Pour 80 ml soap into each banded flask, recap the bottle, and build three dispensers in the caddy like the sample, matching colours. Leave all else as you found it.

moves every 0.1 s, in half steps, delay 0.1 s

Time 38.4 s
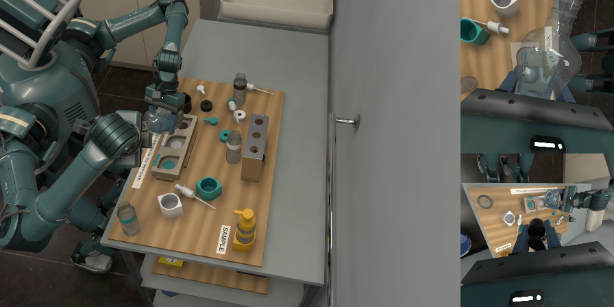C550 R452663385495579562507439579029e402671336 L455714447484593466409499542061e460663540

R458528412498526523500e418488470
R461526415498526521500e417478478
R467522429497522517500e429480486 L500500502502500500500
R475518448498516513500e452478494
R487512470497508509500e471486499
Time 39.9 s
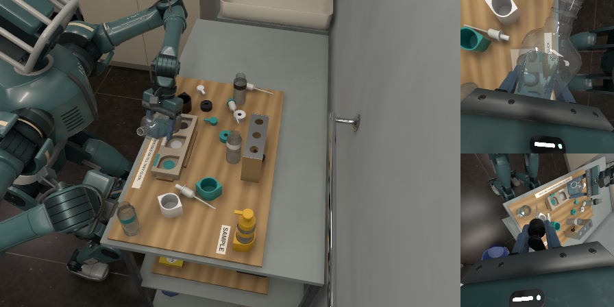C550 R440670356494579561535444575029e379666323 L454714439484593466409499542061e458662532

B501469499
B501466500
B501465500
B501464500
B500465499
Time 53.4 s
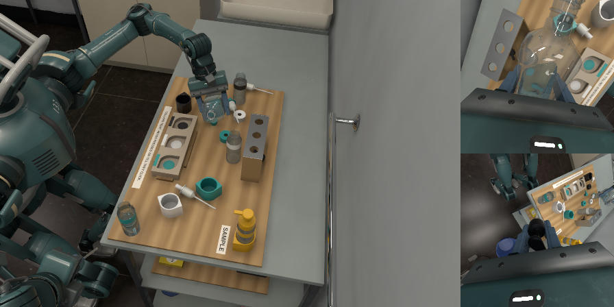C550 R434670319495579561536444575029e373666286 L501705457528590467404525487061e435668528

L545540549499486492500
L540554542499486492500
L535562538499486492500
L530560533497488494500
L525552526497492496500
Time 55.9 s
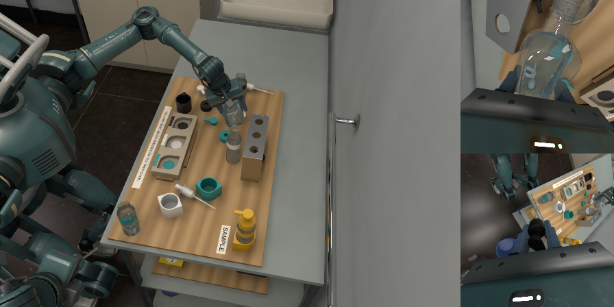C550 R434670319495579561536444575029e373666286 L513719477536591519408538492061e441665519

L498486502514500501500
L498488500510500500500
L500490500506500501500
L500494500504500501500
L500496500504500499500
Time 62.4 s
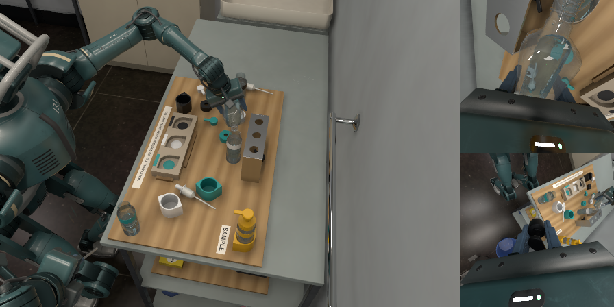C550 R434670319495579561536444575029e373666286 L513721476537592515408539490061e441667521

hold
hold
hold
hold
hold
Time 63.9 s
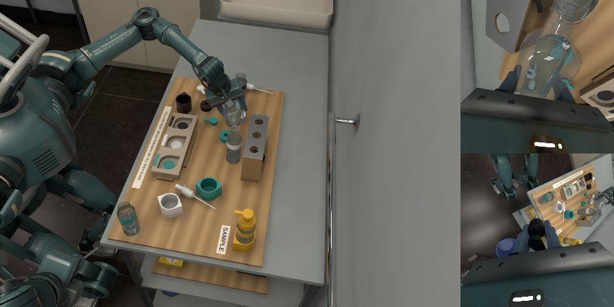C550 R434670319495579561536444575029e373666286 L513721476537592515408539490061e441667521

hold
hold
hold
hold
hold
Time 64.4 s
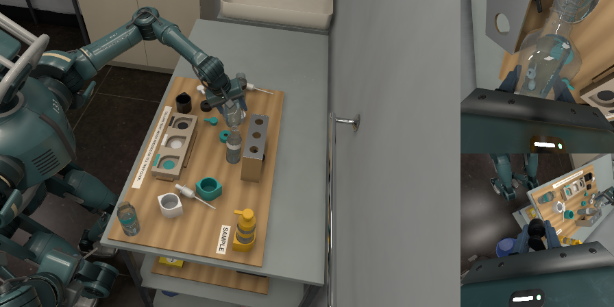C550 R434670319495579561536444575029e373666286 L513721476537592515408539490061e441667521

hold
L498492500506500501500
L498484502514500501500
L500480502521500502500
L498478502523500502500
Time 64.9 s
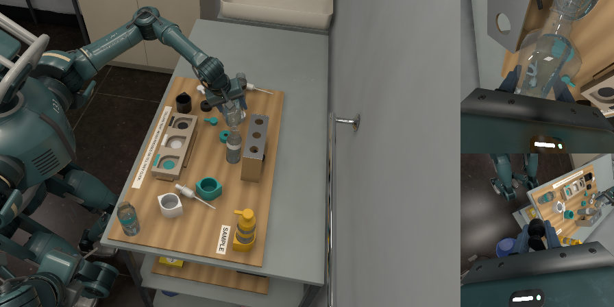C550 R434670319495579561536444575029e373666286 L513718477536590524408538493061e442665518

L498480502521500502500
L500482502516500501500
L500488500512500500500
L500492500508500501500
hold
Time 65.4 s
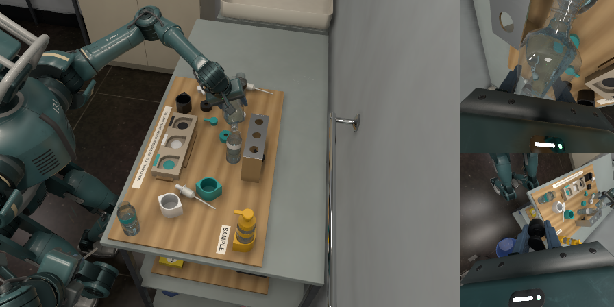C550 R434670319495579561536444575029e373666286 L513714477535586536407538499061e445662513

L500502500498500500500
L500508498490500500500
L500514498484500499500
L500518500479500498500e486510525
L500520498479500498500e484510525
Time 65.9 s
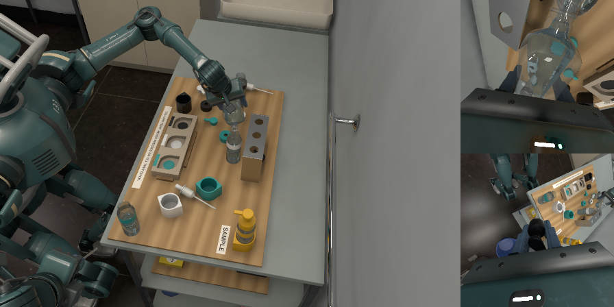C550 R434670319495579561536444575029e373666286 L513717477536589527408538495061e443664516

L500516498482500499500
L500514498484500499500
L501514496484500499500
L501516496481500497500
L501520494473500497500
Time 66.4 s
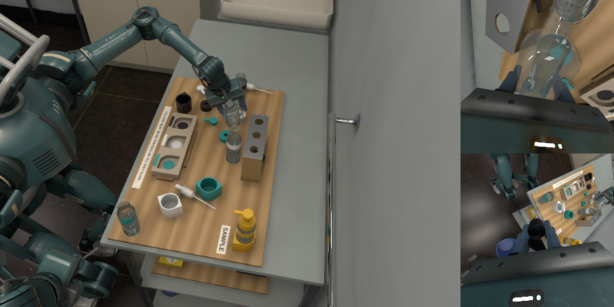C550 R434670319495579561536444575029e373666286 L514721476537592512408538488061e440667522

L501524492465500498500
L500520490463500496500
L500514490463500496500
L502504487463502496500
L502492489465502496500
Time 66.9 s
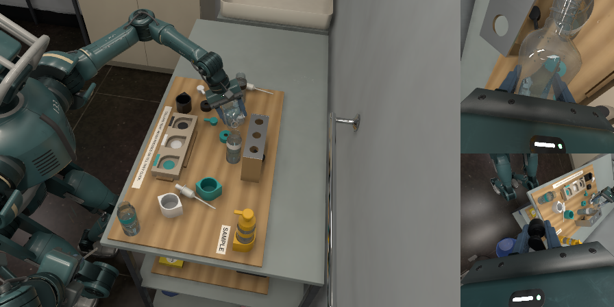C550 R434670319495579561536444575029e373666286 L514726473540590481409535476061e434675530

L505468507476502492500
L509444525487502486500
L509428537495502483500
L510422543497504482500e471486519
L512420545499504482500
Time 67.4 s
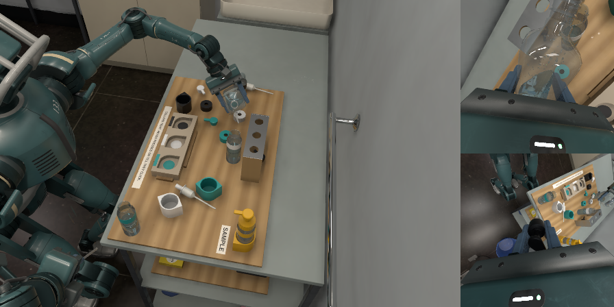C550 R434670319495579561536444575029e373666286 L516711480550581468413543474061e426675537

L512420545501502482500
L512420545501502482500
L512420545499502482500
L509428539499502484500
L508440533500502486500
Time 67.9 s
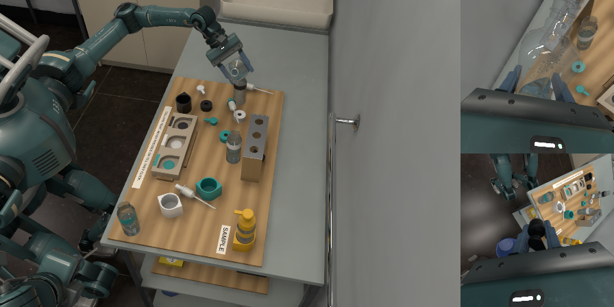C550 R434670319495579561536444575029e373666286 L519690492562571467421556475061e421673540

L506458523500502490500
L503472516
L501488506500500498500
hold
hold
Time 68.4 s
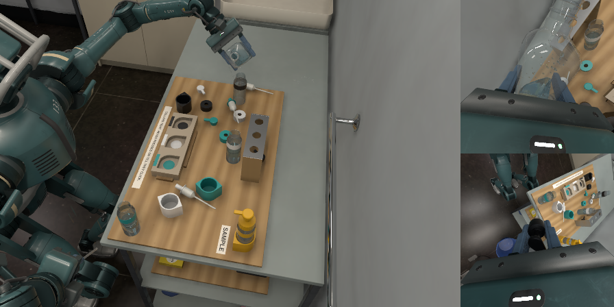C550 R434670319495579561536444575029e373666286 L520684495565568466424560476061e420673540

L500500500
hold
hold
hold
hold
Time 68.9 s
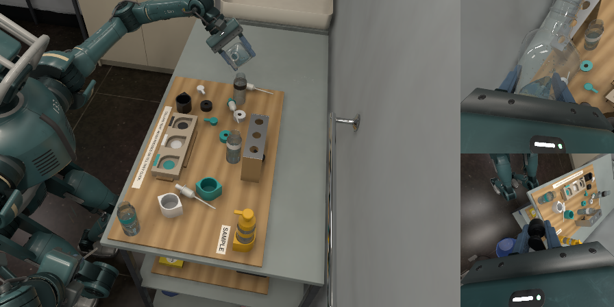C550 R434670319495579561536444575029e373666286 L520684495565568466424560475061e420673540

hold
B500501500
B500504500
B500510500
B500516500
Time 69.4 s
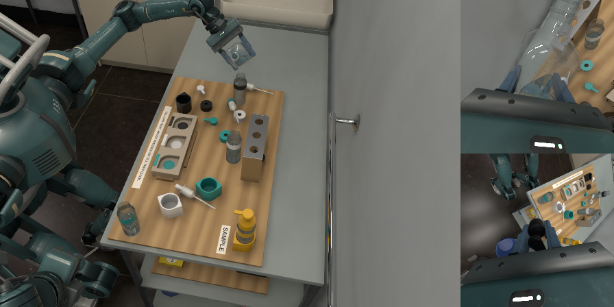C550 R434670320495579561536444575029e374666288 L520684497565568466424560476061e420673542

B500521500
B500525500
B500529500
B500532501
B500534501
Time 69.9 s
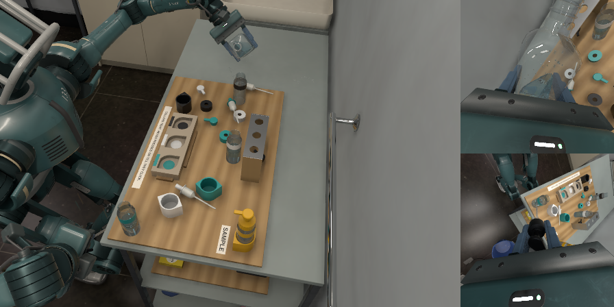C550 R437670335495579561535444575029e376666302 L523684511565568466424560475061e423673556

B500536500
B500536500
B500535500
B501534500
B501532500
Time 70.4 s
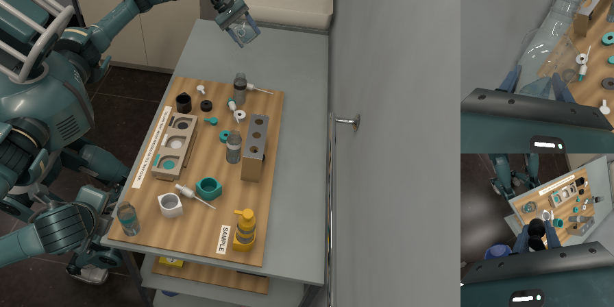C550 R441670354495579561535444575029e380666321 L526684530565568466424560475061e426673575

B500529501
B500524501
B500520500
B500514500
B500509500
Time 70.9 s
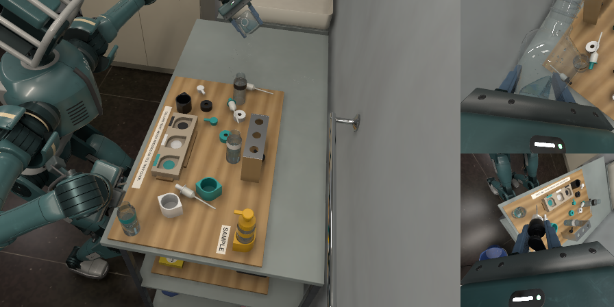C550 R443670366494579561535444575029e382666333 L528684543565568466424560475061e428673587

hold
hold
hold
hold
hold
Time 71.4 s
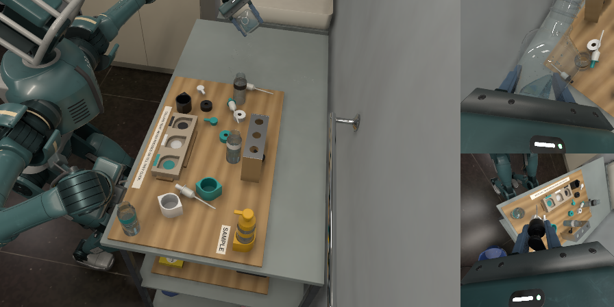C550 R443670367495579561535444575029e383666334 L529684543565568466424560475061e428673588

L500506500
L500518500
L500534500
L500548500502500500500
L501562504508500499500
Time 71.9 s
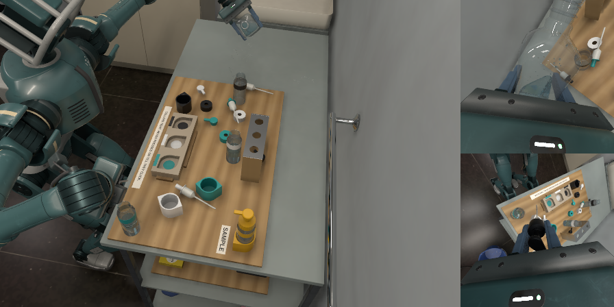C550 R443670367495579561535444575029e383666334 L529691543565568467424560476061e427675589

L503570506516500497500
L503572508526500496500
L502570510533500494500
L502566510535500494500
L503560508535500494500
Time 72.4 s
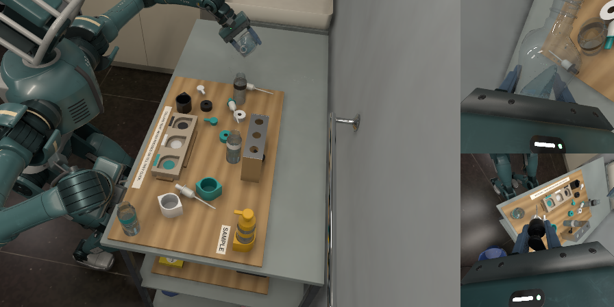C550 R443670367495579561535444575029e383666334 L529710545568572483427568492061e427679590

L503544506537500493500
L501528506537498493500
L501512506532498494500
L501500504526500496500e513492492
L500488502522500496500
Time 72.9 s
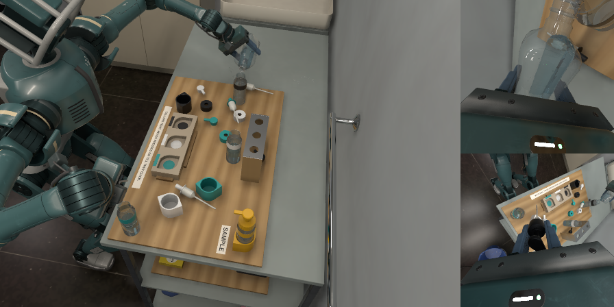C550 R443670367495579561535444575029e383666334 L530717547572570505430571513061e430679588

L500480500522500496500
L500480500520500497500
L498484500516500497500
L498488500512500498500
L500492498508500499500
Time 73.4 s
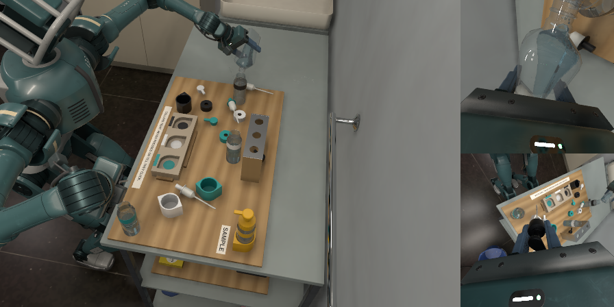C550 R443670367494579561535444575029e383666334 L529712547574566516433570525061e432677586

L500494498506500499500
L500496500504500499500
L500496500504500499500
L500496500
L500496500504500499500
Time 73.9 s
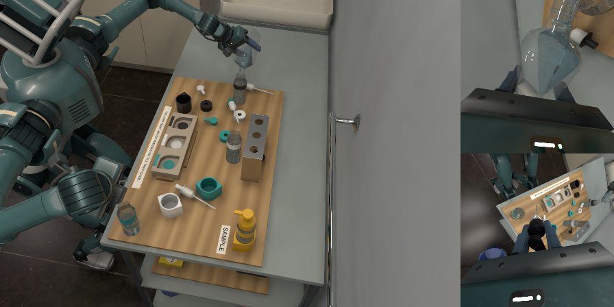C550 R443670367495579561535444575029e383666334 L530711547574564519433569528061e433677586

L500494500
L500496498504500499500
L500496498
L500496500504500499500
L500494500
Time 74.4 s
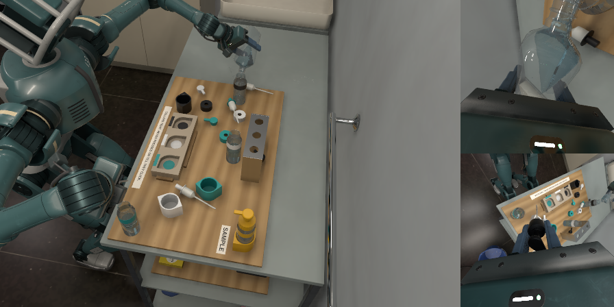C550 R443670367495579561535444575029e383666334 L530710547575563521434568530061e434676585

L498496498504500499500
L498496498504500499500
L500496500504500499500
L500496500504500499500
L500496498504500499500
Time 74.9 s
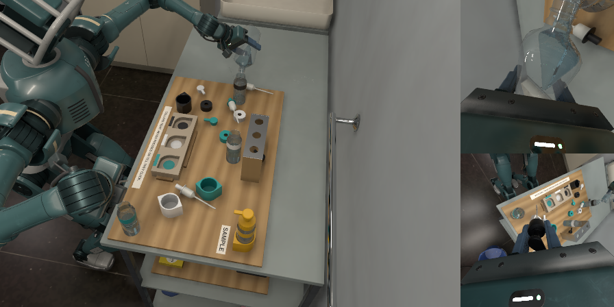C550 R443670367495579561535444575029e383666334 L529709546575562524434568533061e434676585

L500494498504500499500
L500494500504500499500
L500494500506500499500
L500494498506500499500
L500494498506500499500
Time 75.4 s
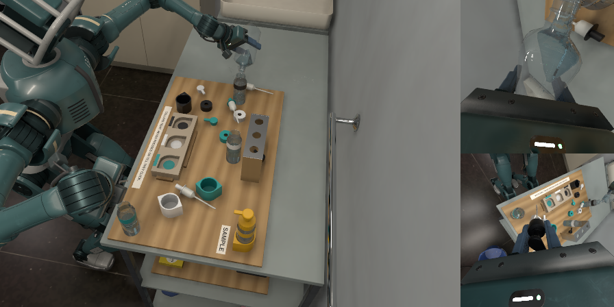C550 R443670367495579561535444575029e383666334 L529708546576560526435567536061e435675584

L500494498506500499500
L500494498508500499500
L500492498508500499500e503488495
L499492496508500499500
L497490496510500498500
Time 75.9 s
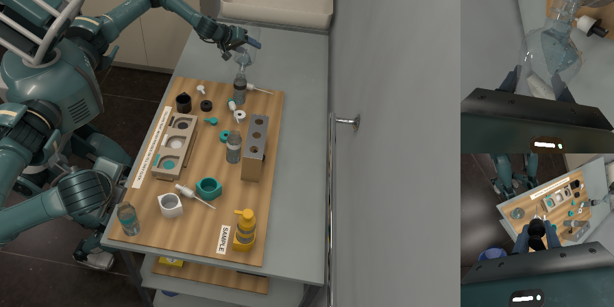C550 R443670367495579561535444575029e383666334 L529706545576557530436565541061e436673583

L498490498510498498500
L500490498510498498500
L499488496512500498500
L499486494514500498500
L499486494516500497500
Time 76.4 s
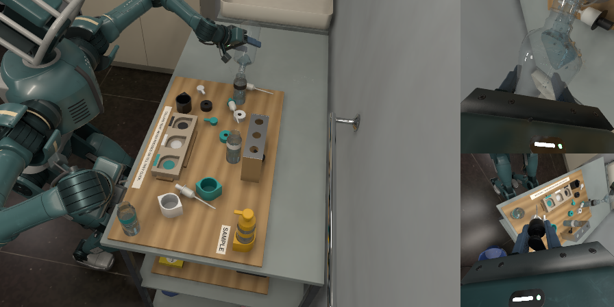C550 R443670367495579561535444575029e383666334 L529703545577552537436561547061e438672581

L499488492516500497500
L499488492516500497500
L499490494512500498500
L499492496508500499500
L500494498506500499500
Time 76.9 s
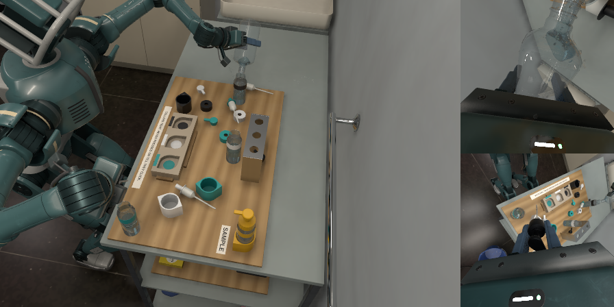C550 R443670367495579561535444575029e383666334 L529700543578545543438556554061e441671579

L500496498506500499500
L499496496508500499500
L499496496506500499500
L500498500500500500500
L500504502494500501500
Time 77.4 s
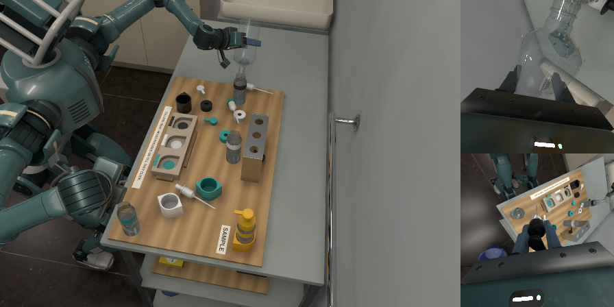C550 R443670367495579561535444575029e383666334 L529699542579543545438554557061e442670578

L501508506490500502500
L501510506488500502500
L501514508482500503500
L502518510480500503500
L501516508480500503500
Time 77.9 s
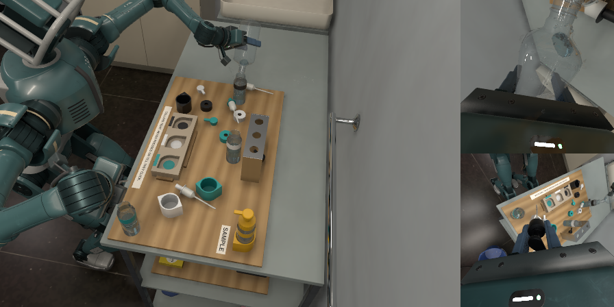C550 R443670367495579561535444575029e383666334 L529703544577550539437560549061e439672580

L501512506484500503500
hold
hold
hold
hold
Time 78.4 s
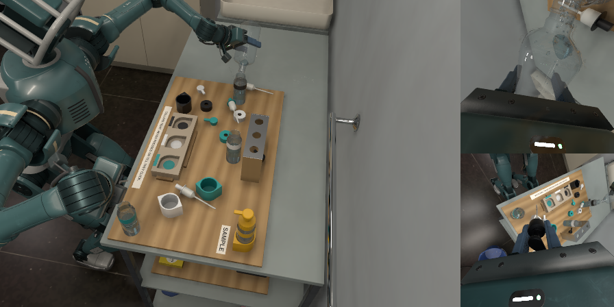C550 R443670367495579561535444575029e383666334 L529704545577554535436563545061e438673582

hold
hold
hold
hold
hold
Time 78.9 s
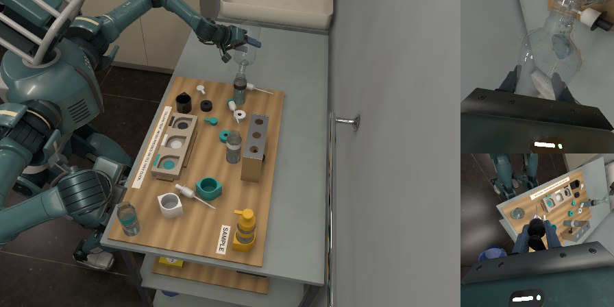C550 R443670367495579561535444575029e383666334 L529704545577554535436562545061e438673582

hold
hold
hold
hold
hold
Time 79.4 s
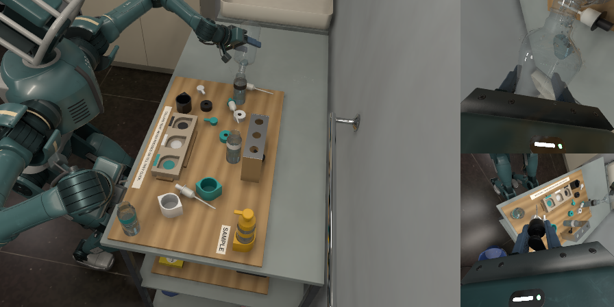C550 R443670367495579561535444575029e383666334 L529704545577554535436562545061e438673582

hold
hold
hold
hold
hold
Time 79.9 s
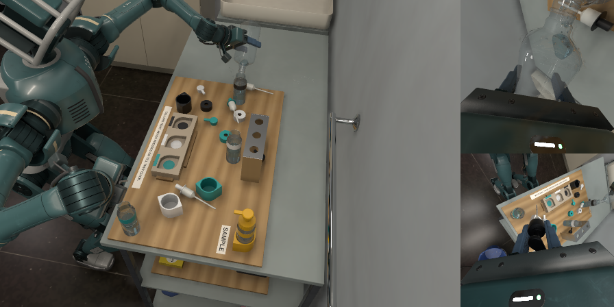C550 R443670367495579561535444575029e383666334 L529704545577554535436562545061e438673582

hold
hold
hold
hold
hold
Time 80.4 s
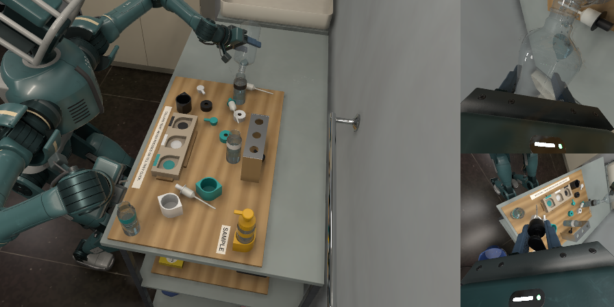C550 R443670367495579561535444575029e383666334 L529704545577554535436562545061e438673582

hold
hold
hold
hold
hold
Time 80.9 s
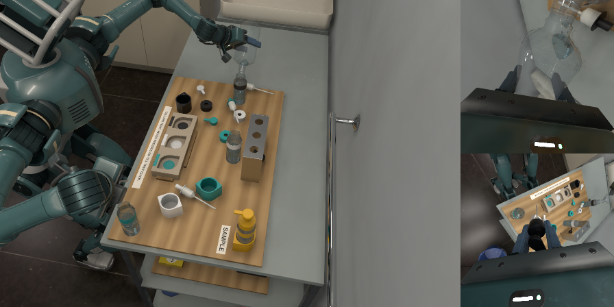C550 R443670367495579561535444575029e383666334 L529704545577554535436562545061e438673582

hold
L500508502492500501500
L501516504482500503500
L501524508472500505500
L501532508467500506500
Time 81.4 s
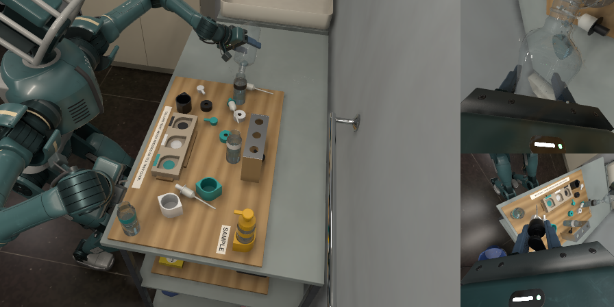C550 R443670367495579561535444575029e383666334 L529707546576559529435566537061e436675583

L501534506463502507500
R500500502500502502500 L501536504463502507500
R504496511499512508500 L500534502463500507500
R508492523499524518500 L500534498463500507500
R515488538497538529500 L499534496465500506500
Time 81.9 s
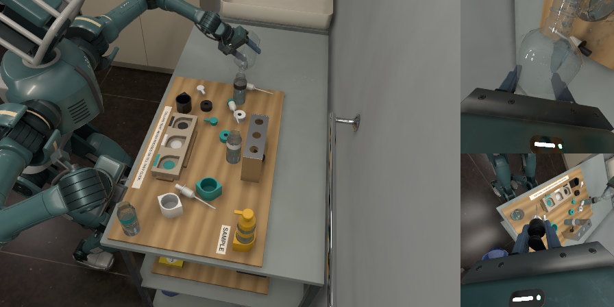C550 R444669369495579561546447572029e383665335 L529717546572570506430571513061e430679588

R519486549496548537500 L499532496463500507500
R520484553497552541500 L501526494463500507500
R520484553497556543500e517472513 L499522492463502507500e487504508
R521484551497556541500e515468514 L498516490463502507500e487502506
R520484553497556541500e517470515 L498506490463500507500
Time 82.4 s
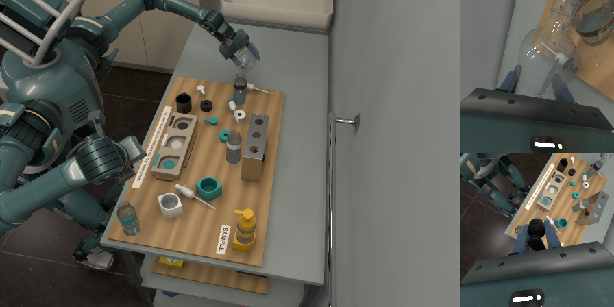C550 R449665383494579561589476540029e388658338 L529723545567572480426566489061e426681590

R520486553497556541500e519470517 L498496488467500506500
R520486553497554543500e520470519 L496480490471502507500
R520484553497554543500e520468521 L494448491479504508500
R521484551497556541500e518466523 L492424491489504508500
R521484551497556541500e517466526 L478428477494506511500
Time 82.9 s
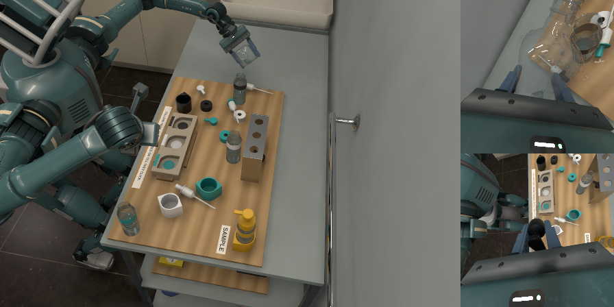C550 R455661398494579561598515490029e394650343 L528714542562569463422557476061e425680591

R520484553497556541500e517464527 L461448464493508516500
R520484553497554541500e517464529 L444474449491508518500
R519484551497554541500e518464531 L432492437491508518500
R519484551497556541500e516464534 L427500432491508518500
R520484553497556543500e517464538 L425502430491510520500
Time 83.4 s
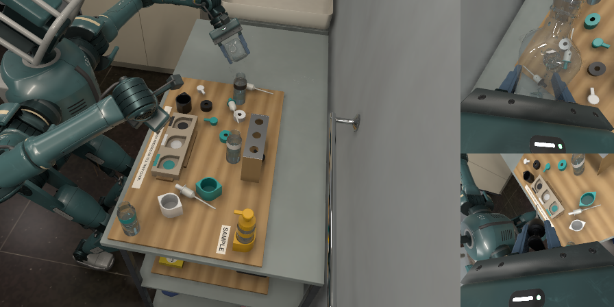C550 R460656412494579561568548444029e398640352 L513707528548575454412542477061e424679591

R520484553497554543500e517464542 L423502430491510520500
R521484553497556541500 L424502428489510520500
R519484551497556541500 L425500430489510520500
R519484551497554541500 L425500430489510520500
R521484553497554541500 L422500428491510520500
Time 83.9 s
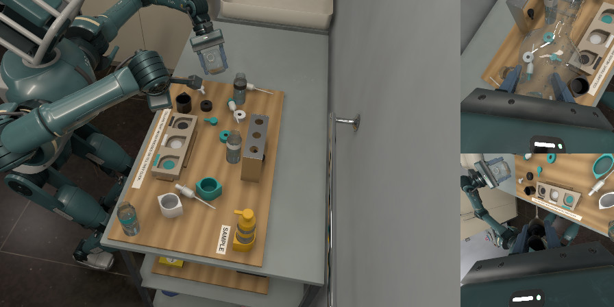C550 R465652426494579561510561422029e403631364 L493707509529577443404523482061e424678591

R520484553497556541500e524482543 L423502430492510522500
R520484553497556543500e522482545 L425502430490510522500
R521486553497554543500e521480549 L429504433489510520500
R520486553497554541500e524488545 L447524450493508516500
R517490552496550537500 L467546471494506511500
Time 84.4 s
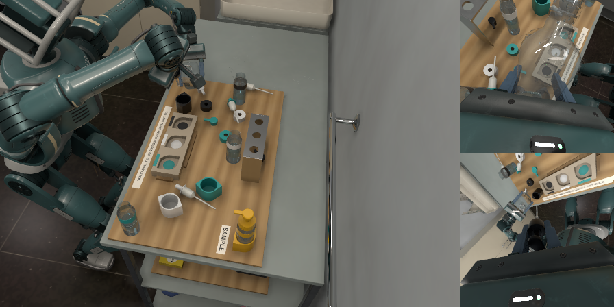C550 R471648441494579561448550431029e409626376 L474709491510576435401504490061e428678589

R512504547499538529500 L485546486495504509500
R507518539499522516500 L498534498e500502500
R501524528499510508500 L500518500
R499520518 L500506500500500500500
R500512510
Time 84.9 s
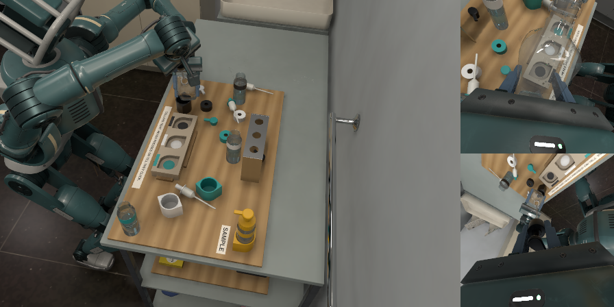C550 R473652451494579561428539442029e412625382 L472717489506574434400500491061e428679589

hold
hold
hold
hold
hold
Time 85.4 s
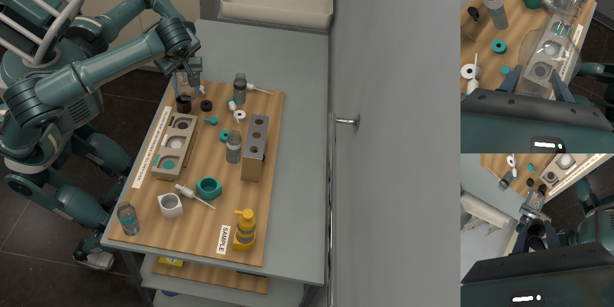C550 R473652451494579561429539442029e412625382 L472717489506574433400500491061e428679589

hold
R500502502 L500498500
R501504504 L500496498
R501508508 L501492494
R502512510 L501490492
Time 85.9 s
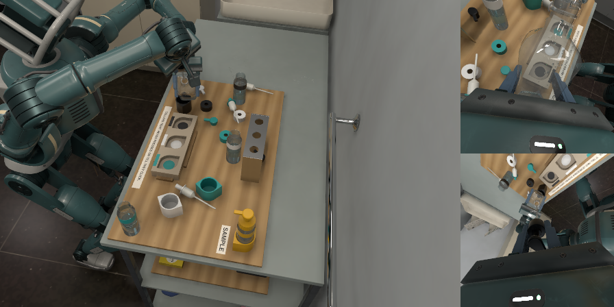C550 R473653452494579561429539442029e412625382 L472716489506574433400500491061e429679588

R500516512 L501488492
R498520514 L500486490
R498528521 L502480486
R497534527 L502474479
R497538531 L502470477
